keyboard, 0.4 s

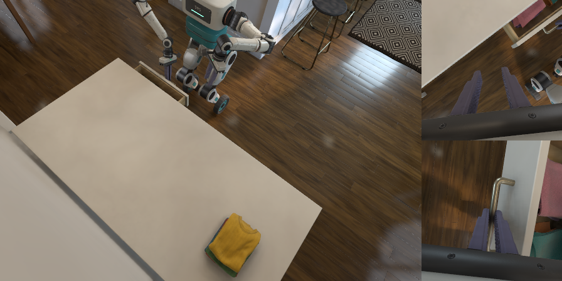R -180 1413 1234, -2 90 -43, -58 -36 -73, 12. L 83 1097 975, -22 98 -5, -39 -4 92, 40. Base. Camera 2128, 8 88 47, 100 -9 0

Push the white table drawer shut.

R> a18 s21 x12
